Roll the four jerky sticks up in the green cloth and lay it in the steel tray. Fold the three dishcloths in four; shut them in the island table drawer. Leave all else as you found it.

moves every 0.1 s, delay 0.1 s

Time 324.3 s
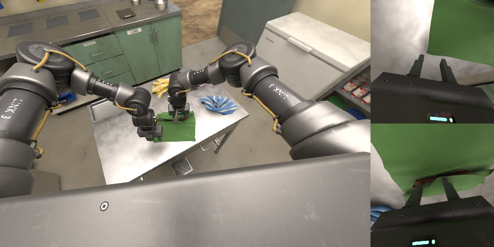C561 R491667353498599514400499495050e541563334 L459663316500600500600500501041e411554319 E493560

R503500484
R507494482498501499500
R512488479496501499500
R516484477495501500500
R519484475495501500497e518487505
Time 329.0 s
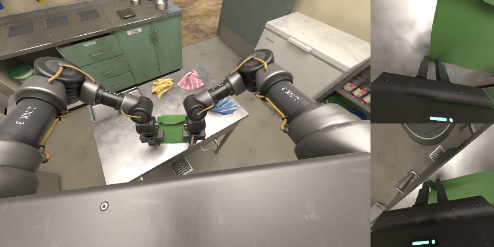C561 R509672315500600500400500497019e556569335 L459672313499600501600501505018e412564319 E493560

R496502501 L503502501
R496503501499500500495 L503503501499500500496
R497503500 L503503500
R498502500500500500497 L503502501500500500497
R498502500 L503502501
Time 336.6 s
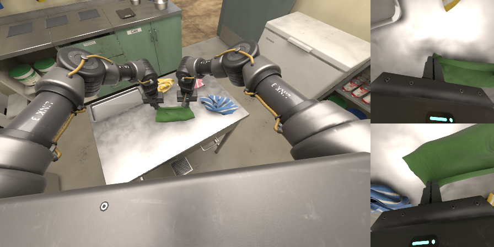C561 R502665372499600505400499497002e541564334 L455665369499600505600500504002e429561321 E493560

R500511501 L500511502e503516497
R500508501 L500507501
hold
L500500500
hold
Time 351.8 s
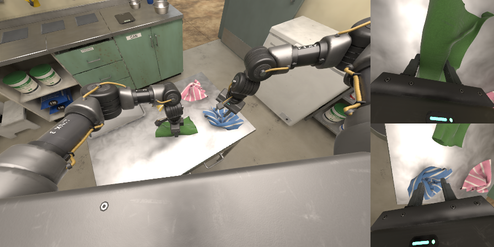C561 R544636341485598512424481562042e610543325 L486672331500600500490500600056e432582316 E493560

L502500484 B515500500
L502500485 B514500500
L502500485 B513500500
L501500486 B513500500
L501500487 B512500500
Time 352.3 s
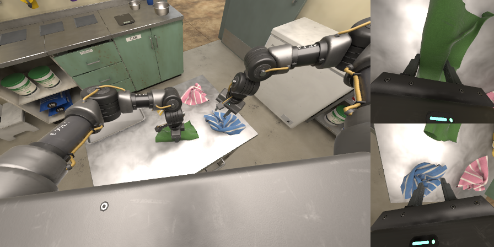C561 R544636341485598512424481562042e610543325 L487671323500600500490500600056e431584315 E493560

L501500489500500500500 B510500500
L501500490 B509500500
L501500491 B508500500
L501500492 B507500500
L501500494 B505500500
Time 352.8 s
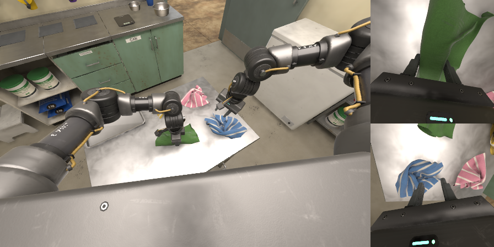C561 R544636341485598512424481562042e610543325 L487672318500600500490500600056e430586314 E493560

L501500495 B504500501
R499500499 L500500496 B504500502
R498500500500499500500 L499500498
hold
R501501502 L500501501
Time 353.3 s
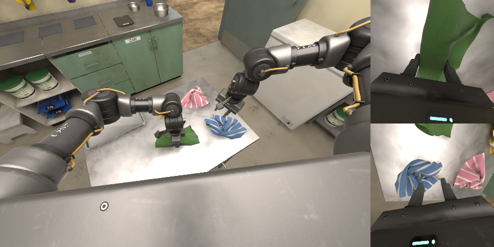C561 R544636341485598512423481561042e611543326 L488672317500600500490500600056e431586315 E493560

L502501501
hold
R506502500 L505500500
R506502500 L505500500
R505502500 L504501501
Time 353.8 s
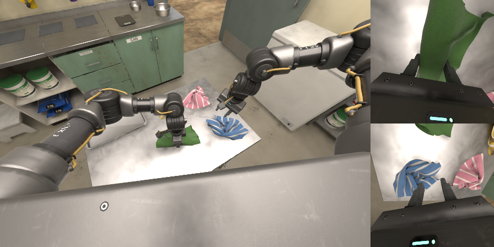C561 R547636342485598512423481561042e615544325 L490672317500600500490500600056e435586315 E493560

L502501501
hold
hold
L500499500
L501497500e494493503
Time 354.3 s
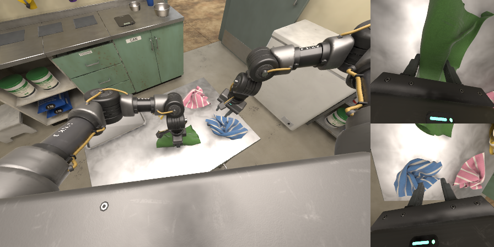C561 R546636341485598512423481561042e614544324 L490671317500600500490500600056e435586315 E493560

L501496501e495489505
L501496501e495490504
L502497500e495490504
L501497500e494491503
L496498500500498500500e490491503
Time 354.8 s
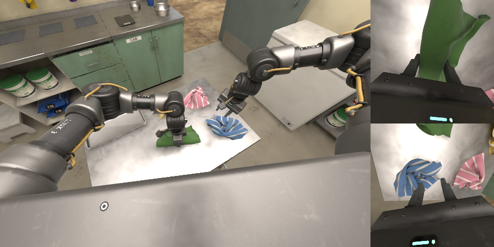C561 R547636341485598512423481561042e614543324 L490669317500600500490500600056e435581317 E493560

L491498499500496500500e484490503
L482499497500495500500e478486504
L474499496500495500500e472479505
L466499494500494500500e466479503
L462499493499494500500
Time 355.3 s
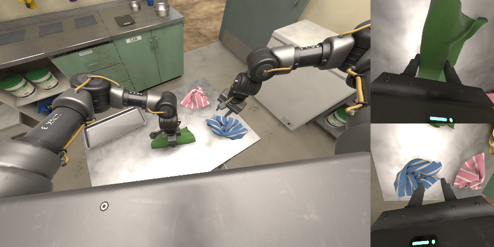C561 R547636341485598512423481561042e614543324 L479668315500600501482499598056e427573319 E493560

L460499493499495500500
L458499493500495500500
L460498494500495500500
L462499494500494501500
L466499494499495501500
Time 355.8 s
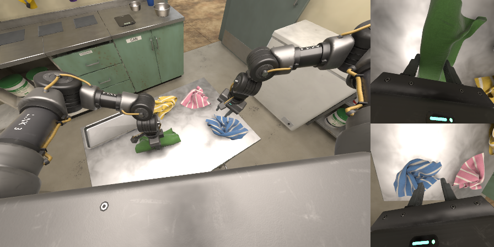C561 R547636341485598512423481561042e615544324 L459667312500600500473500596056e407571315 E493560

R503502500 L469499494498495500500e462494486
L471498494498495499500e463492485
L471498494499495499500
L471498493498495500500
R500501500 L469498493498495500500e461501476
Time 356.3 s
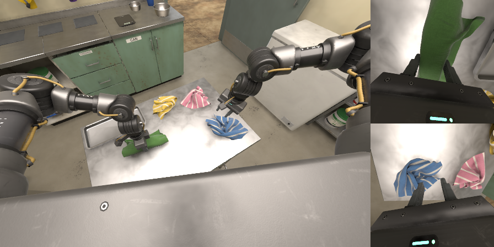C561 R547636341485598512423481561042e615544324 L443666309501600498464503593056e391568309 E493560

L470498493498495500500e462501475
L470499493499495499500e463497474
L472499493499495499500e468494476
L472498493498495500500e468494475
L472498493498495500500e470496474
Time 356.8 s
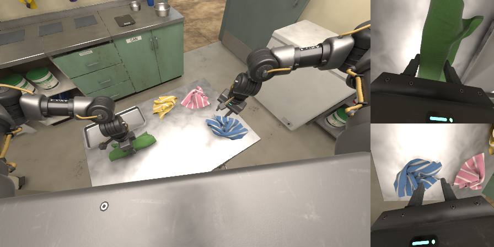C561 R547636341485598512423481561042e615544324 L428666305503600495456506590056e376567298 E493560

R502501501 L474498494498495500500e470494474
L484499496
hold
L500500500
hold
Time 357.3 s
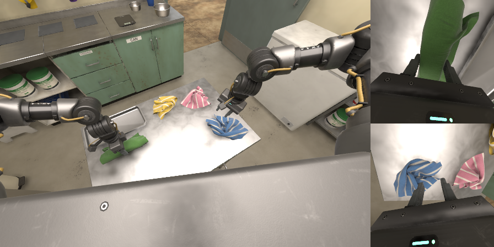C561 R547636342485598512423481561042e615544324 L420665304503600493452507588056e370566293 E493560

hold
hold
hold
L502501500
hold
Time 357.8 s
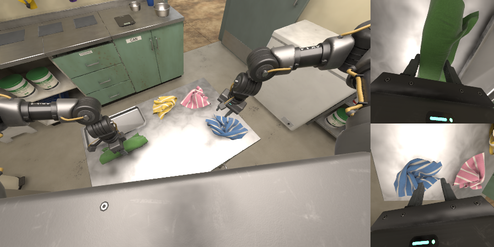C561 R547636341485598512423481561042e614544324 L420665304503600494452507588056e369566293 E493560

hold
hold
hold
L497492504499500499500
L492485508497500498500
L490484511496500497500
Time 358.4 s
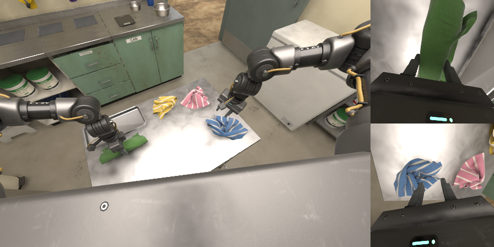C561 R547636341485598512423481561042e614544324 L419662305504600492452509587056e368563292 E493560

L492490510496500497500
L492495512499500499500
L492500514
L493503514502500501500
L493504514502500502500
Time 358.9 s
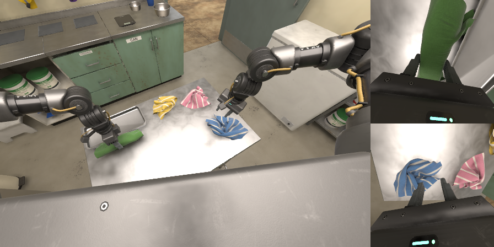C561 R547636341485598512423481561042e615544324 L414660311506599490453512587056e367561291 E493560

L493505514503500502500
L493505514
L493504513503500501500
L493503513503500502500
L493502512503500502500
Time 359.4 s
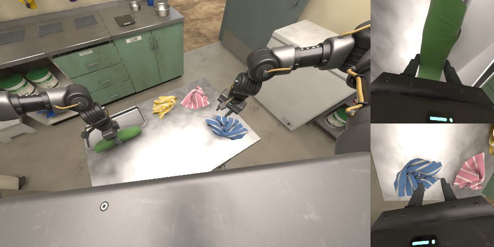C561 R547636341485598512423481561042e615544324 L410662318504600494453507588056e367562291 E493560

L494502512503500502500
L494502513503500502500
L494502513503500502500e499496500
L494501512e499496500
L494500512
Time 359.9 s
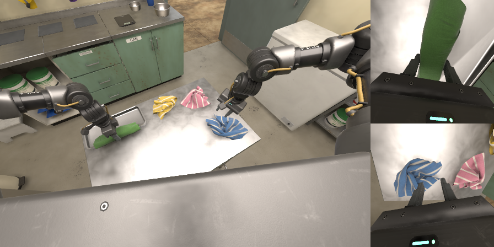C561 R547636341485598512423481561042e614543324 L406663324501600499452502588056e368560293 E493560

L495500513501500500500
L495500514
L495501513
L494500512501500501500
L494500512
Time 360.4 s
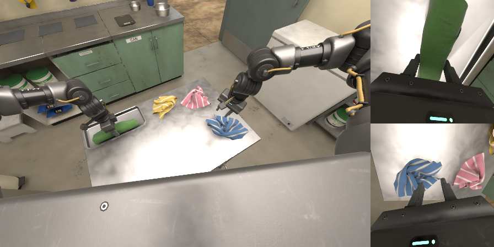C561 R547636341485598512423481561042e615543324 L403663331501600500453500588056e369560294 E493560

L495501511
L496505509
L496508508
L497510508
L497511508
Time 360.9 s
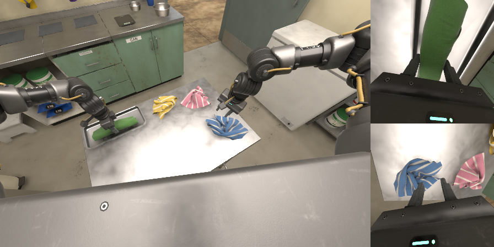C561 R547636341485598512423481561042e615543324 L400666336500600500452500588056e371562295 E493560

L497510508
L497507508
L497505508
L497505507
L497505506
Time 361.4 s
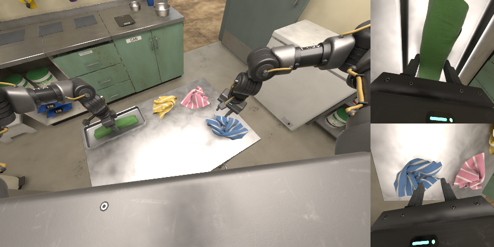C561 R547636342485598512423481561042e614543324 L398669340500600501452500588056e373564297 E493560

L497504507
L498503506
L498502505
L499502503
hold
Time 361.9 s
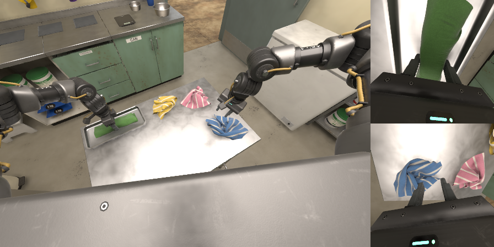C561 R547636341485598512423481561042e614543324 L396670343500600501452500588056e375565298 E493560

hold
L501501500500500500512
hold
hold
hold
L502500500
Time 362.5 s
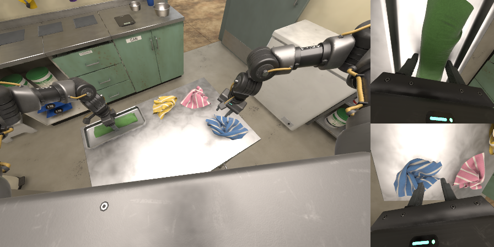C561 R547636341485598512423481561042e615543324 L396671343501600501452500588068e375565298 E493560

L502496500
L501492500
L501486500
L501482500499500501500
L501479501
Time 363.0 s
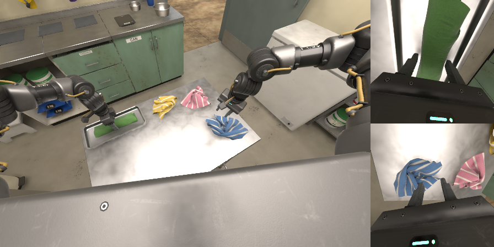C561 R547636341485598512423481561042e615543324 L397665342500600500453500588068e374562298 E493560

L501479501500500500495
L503480501
L506482501502502499493e493487496
L509483501503503499500
L512482501503502499495
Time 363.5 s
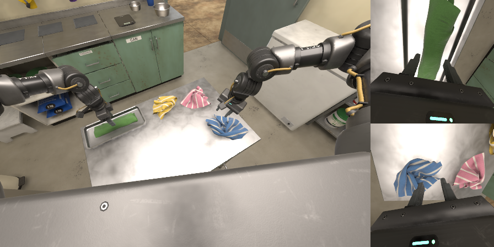C561 R547636341485598512423481561042e615544324 L398656343501600503455498589059e372555297 E493560

L515482502503502499500
L518482503502503499496
L521482503502503499500
L524482503503502499495
L526483503503502499500
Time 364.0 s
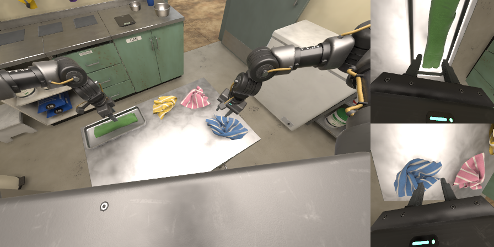C561 R547636341485598512423481561042e614544324 L407646344503600507458494591045e372551297 E493560

L525483503503502499500
L517489502
L508496501
hold
hold
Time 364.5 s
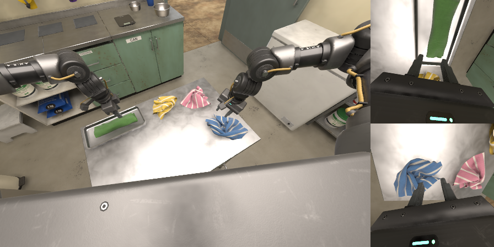C561 R547636341485598512423481561042e614544324 L414641345504599510459492591045e373549299 E493560

hold
R501504504500494499497 L509501500500503500500
R501507507499489498496 L517501499500507499500
R501508509499486497500 L523501499500508499500
R501508509499486497500 L523501499500508499497
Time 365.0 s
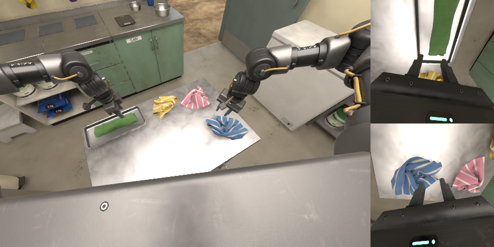C561 R547638344486599510416483551038e613544325 L419641345506599510466493594045e375549301 E493560

R502508508499485496500 L525500500500508500497e508498506
R501509507499485496500 L524500499500508500500
R500509508499485497500 L525500498500508499500
R501509508499486497497 L525502497500508499500
R501508508499486497500 L527501498500508499500
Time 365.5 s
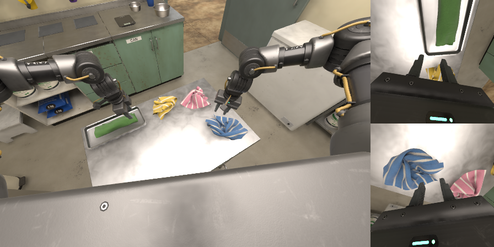C561 R547642348491599505405490528038e607546328 L431642344508599509480493598042e382550306 E493560

R501509507499486497500 L527500499500508499500
R501510507500486497500 L528500498500508499500
R501509507500485497500 L528500498500507499500
R501509506499485496500 L529501498500507499500
R501509506499486496497 L530501498500508499497e514499509
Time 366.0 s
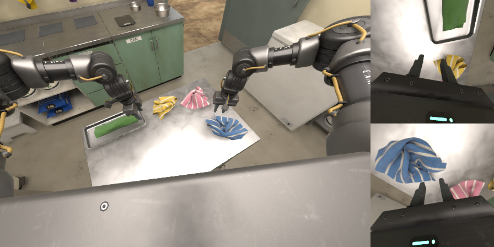C561 R547646351496600501400496503035e601547331 L444642343511599508493493599042e390551311 E493560

R501510506499486497500e480500507 L530501498500508499500
R501509507499486497500e482498508 L529500498500508500500
R501509507500489498500e483500506 L531500497501510499500
R501511505500492499500e487504505 L532502497503512499500
R501511505500494500500e489504504 L533503498504513498500
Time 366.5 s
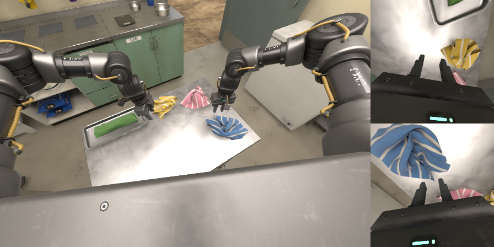C561 R547650354500600500402500482032e595547333 L460641341514599508509491599039e400550316 E493560

R500510506500494500500 L534504498504513498500
R500510505500494500500 L536506497504513498500
R501511505500494500500 L537506497504513498497
R501511505500495501500 L537507497504513498500
R500512505501495501500 L538507497504513498500
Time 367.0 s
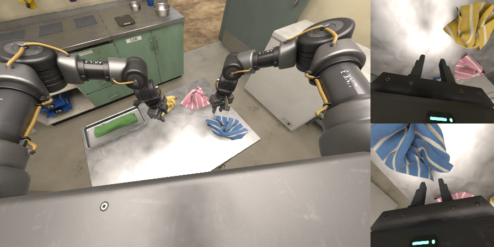C561 R547655356500600500404500472032e592550334 L477644340519598511531484594036e411553319 E493560

R500511504501494500500 L539507497504513498500
R500511504500494500500 L536507497504512499500
L524505497503508499500
R501504501
L502501500
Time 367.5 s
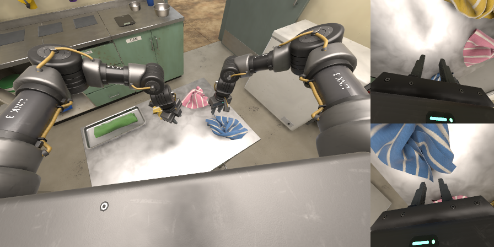C561 R546659358500600500406500465032e590552334 L491646338523597512546478586036e420556321 E493560

hold
hold
hold
hold
R503502501 L502501501
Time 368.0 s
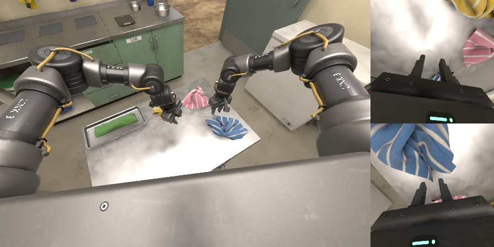C561 R546659358500600500406500465032e591552334 L491646338523596512546478586036e421557321 E493560

R504502500 L502501501
R503502500 L502501501
R501502500
hold
hold
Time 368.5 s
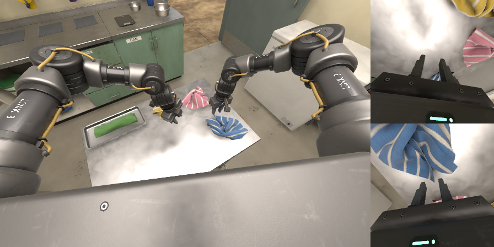C561 R547659358500600500406500465032e591553334 L491646338523596512546478586036e421557321 E493560

R500508501
R499516502
R499519501
R500518501
R500516501
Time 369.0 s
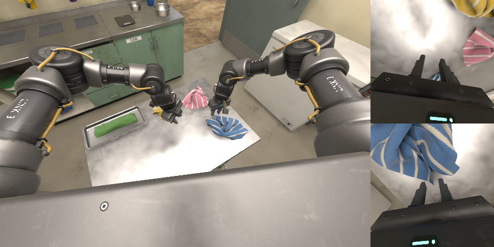C561 R546665358500600500406500465032e589557334 L491647338523596512546478586036e421557321 E493560

R501515500
R501511500e495512500
R501509500e497511499
Re496507500
hold
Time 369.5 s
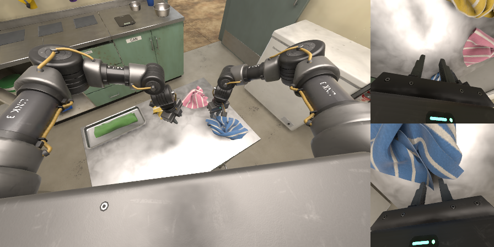C561 R546670358500600500406500465032e589563334 L491647338523596512546478586036e421557321 E493560

hold
R500501500500500500468
hold
R501501501
hold
hold
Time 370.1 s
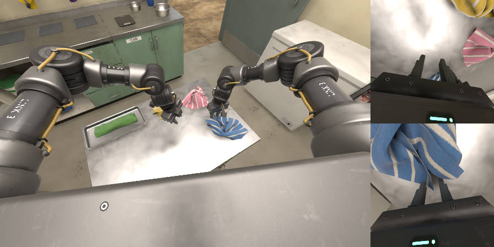C561 R546670358500600500406500465032e588563334 L491647338523596512546478586036e421557321 E493560

hold
hold
hold
hold
hold
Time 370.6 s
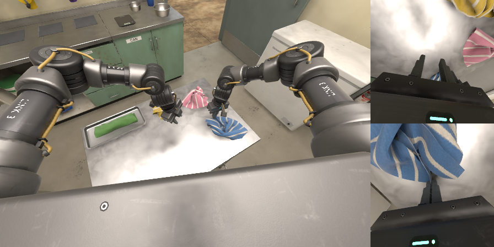C561 R546670358500600500406500465002e588563334 L491647338523596512546478586036e421557321 E493560

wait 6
R500502500
hold
hold
R501501500
hold
hold
R509495502499505502500 L508502503
R517489504497511504500 L516503505
R522486505496514506500 L521504507500499500500
